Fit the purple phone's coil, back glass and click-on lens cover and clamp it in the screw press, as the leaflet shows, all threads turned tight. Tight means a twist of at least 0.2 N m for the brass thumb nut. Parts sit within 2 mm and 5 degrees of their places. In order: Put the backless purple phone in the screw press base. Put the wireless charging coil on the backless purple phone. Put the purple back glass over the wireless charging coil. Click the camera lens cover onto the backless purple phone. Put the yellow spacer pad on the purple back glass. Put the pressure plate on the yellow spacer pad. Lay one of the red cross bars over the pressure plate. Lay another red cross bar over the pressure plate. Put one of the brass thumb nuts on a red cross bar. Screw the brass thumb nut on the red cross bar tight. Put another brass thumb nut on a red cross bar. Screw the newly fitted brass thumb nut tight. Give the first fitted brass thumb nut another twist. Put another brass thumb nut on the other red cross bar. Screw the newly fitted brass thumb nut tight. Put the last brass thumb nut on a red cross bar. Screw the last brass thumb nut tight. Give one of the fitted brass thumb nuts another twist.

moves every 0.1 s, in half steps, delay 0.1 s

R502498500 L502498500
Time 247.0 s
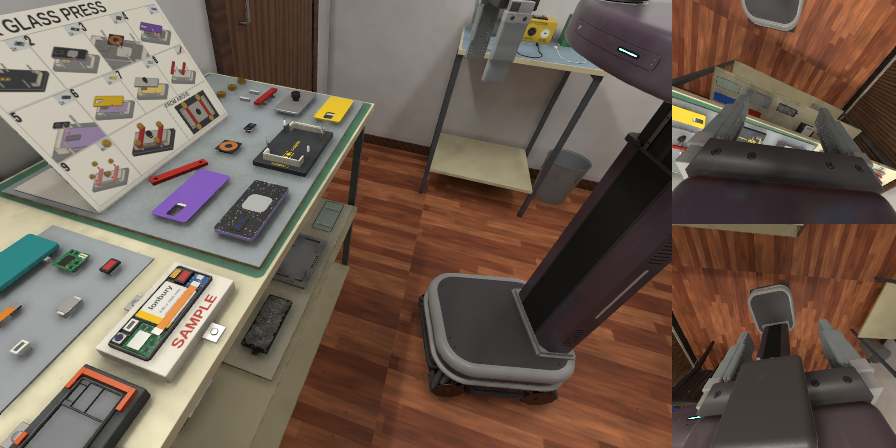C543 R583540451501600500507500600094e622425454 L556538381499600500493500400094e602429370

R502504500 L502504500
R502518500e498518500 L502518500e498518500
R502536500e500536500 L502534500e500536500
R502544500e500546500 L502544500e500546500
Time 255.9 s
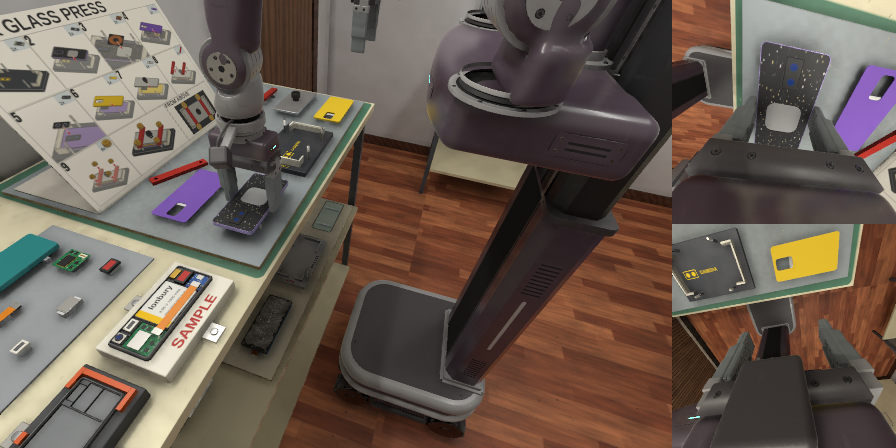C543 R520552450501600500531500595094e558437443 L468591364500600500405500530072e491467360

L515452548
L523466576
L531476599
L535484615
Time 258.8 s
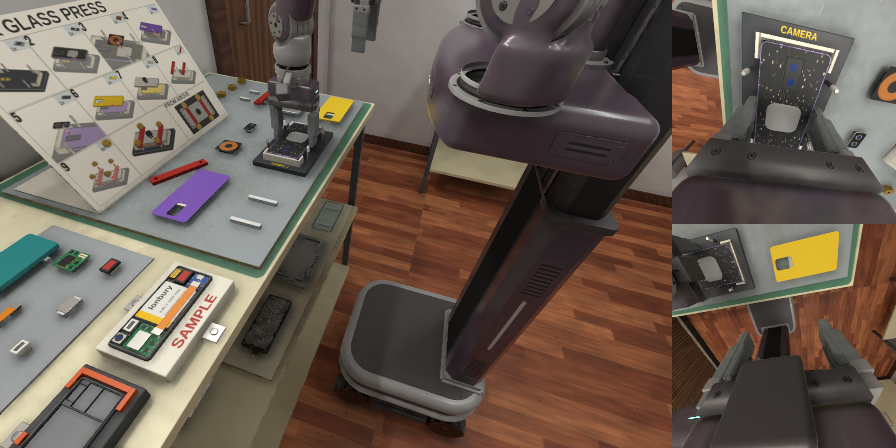C543 R520552451501600500531500595094e558437443 L482596420500600500405500530072e504476398

L500502500
hold
L499500498500500500510
L499500498500500500508
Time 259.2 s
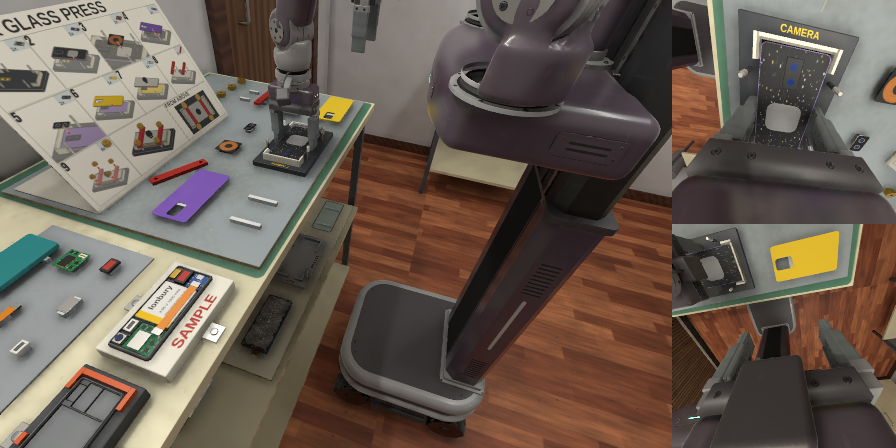C543 R520552451501600500531500595094e558437443 L482596420500600500405500530074e504476398

hold
hold
hold
hold
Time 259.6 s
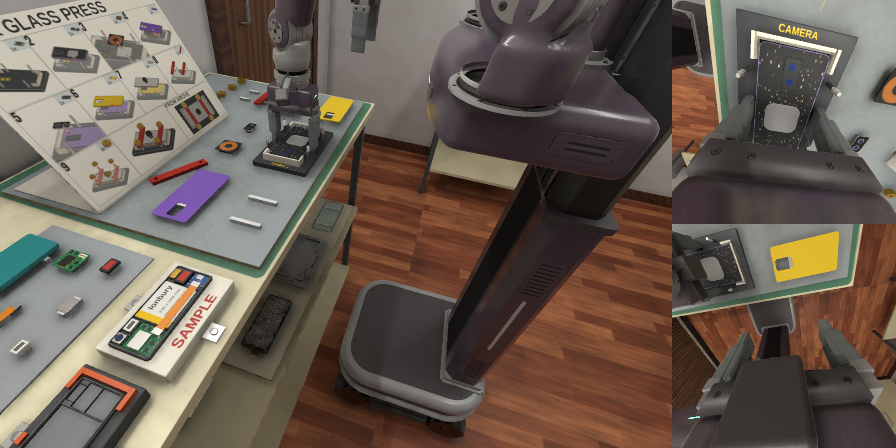C543 R520552451501600500531500595094e558437443 L482597420500600500405500530080e504476398

hold
L502490499
L502480499
L502464499
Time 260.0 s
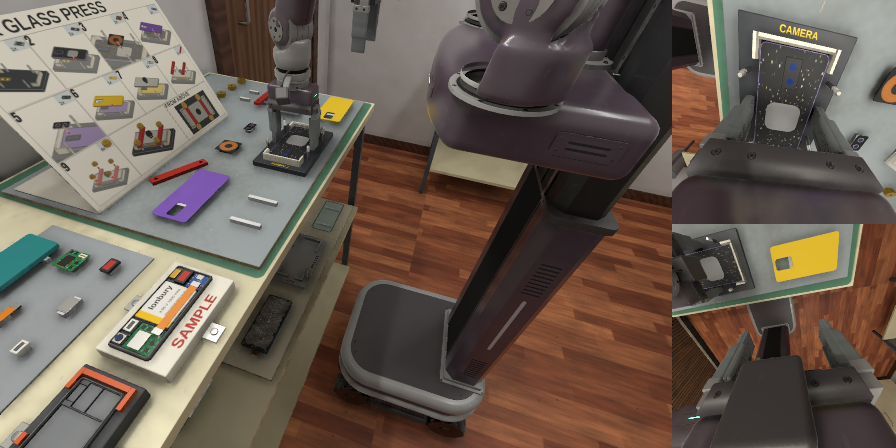C543 R520552451501600500531500595094e558437443 L482595420500600500405500530080e504476398

L499450498500498500500
L491446497500488500500
L480450496500474500500
L461464497500454500500
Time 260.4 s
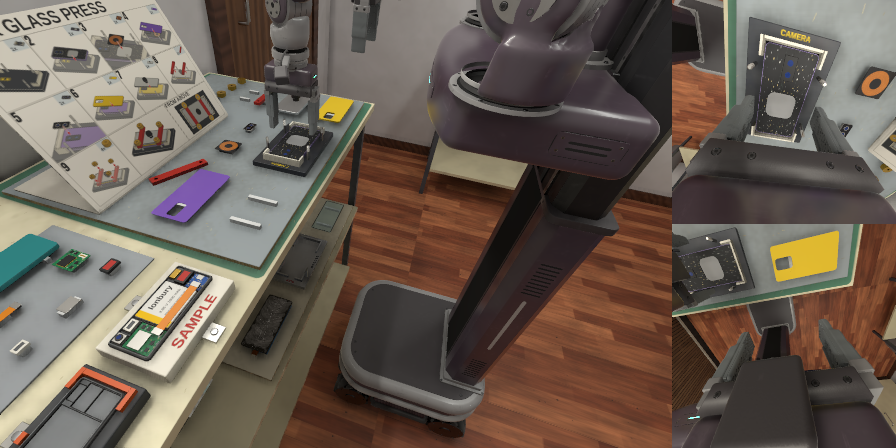C543 R520552451501600500531500595094e558437443 L480584420500600500402500521080e506467394

L443482497498434501500
L427498495498416501500
L419506494500406500476
L417510494500402500500
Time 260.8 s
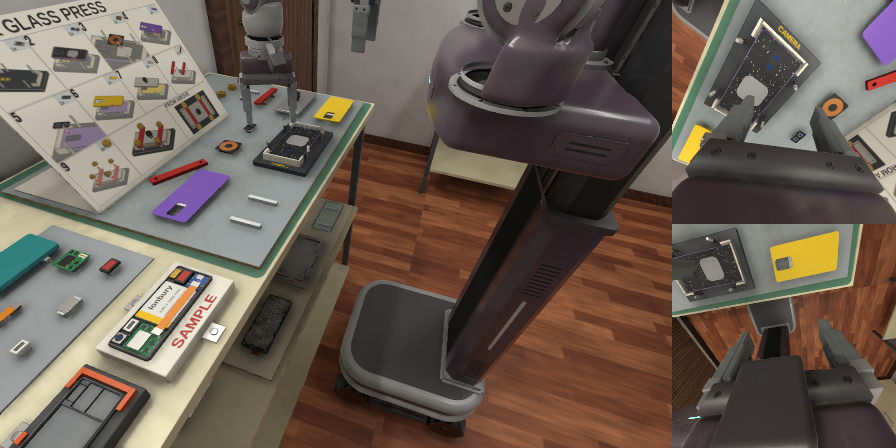C543 R520552451501600500531500595094e558437443 L465583419501600500407501464075e499471391

L417510494499402502500
L421512495499408502500
L429514495501416502500
L446516496501436502500
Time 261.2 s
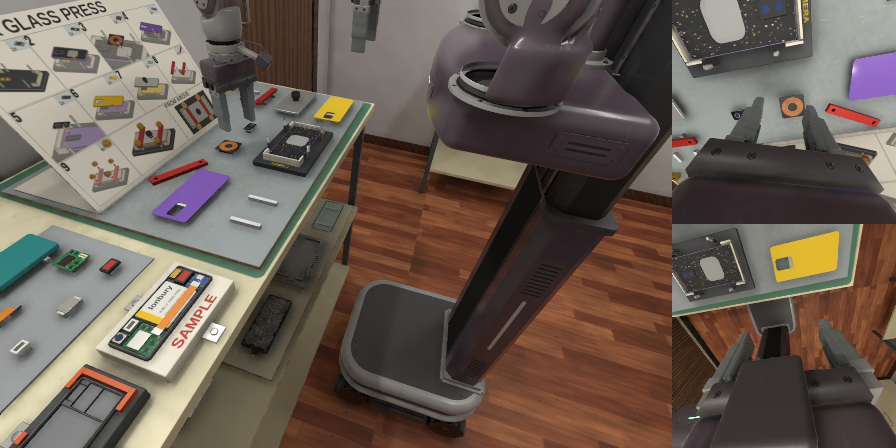C543 R520552451501600500531500595094e559437443 L448586418501600500451500413056e491481390

L463516497501456502500
L480514498501476502500
L494508500501490502500
hold
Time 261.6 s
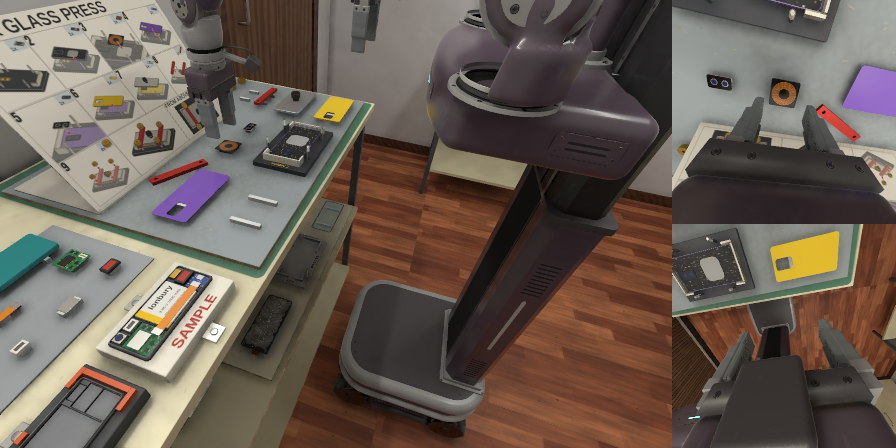C543 R520552451501600500531500595094e559437443 L442589417500600500471500404056e488487389

hold
L502500499
hold
hold
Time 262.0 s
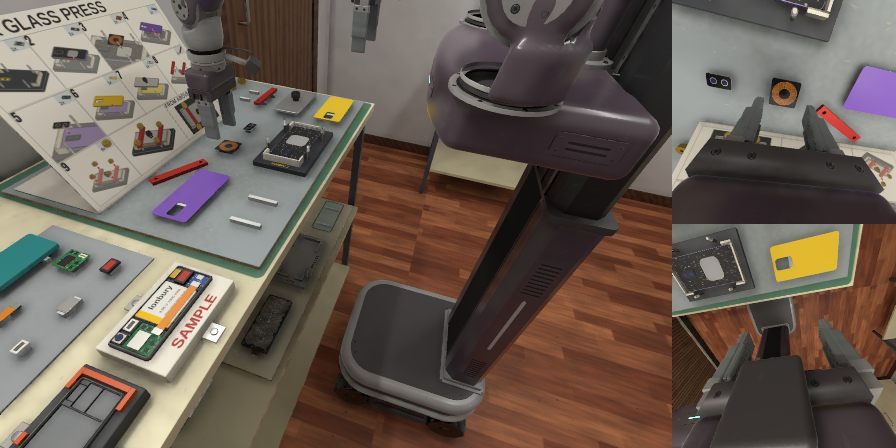C543 R520552451501600500531500595094e559437443 L442589417500600500471500404056e488487389

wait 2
L506504498500502500500
L510512497
L511524496500502500500
L510532499
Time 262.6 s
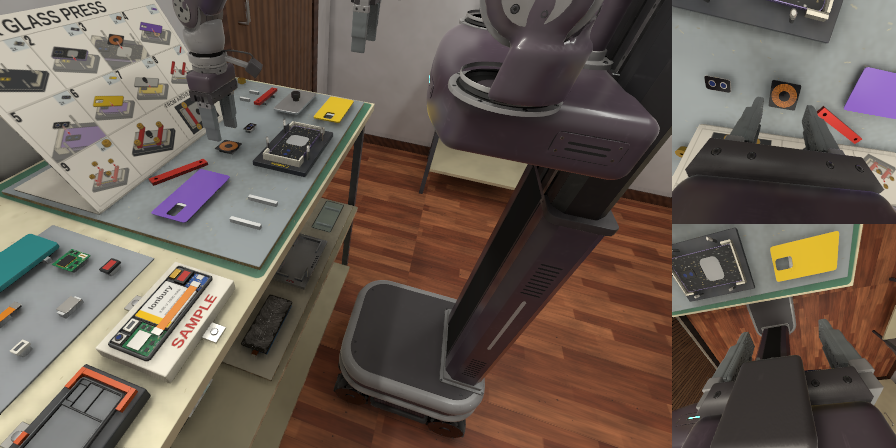C543 R520552451501600500531500595094e559437443 L443591417500600500470500405056e488488389

L508534500500502500500
L504528499
L501518498
L501508498
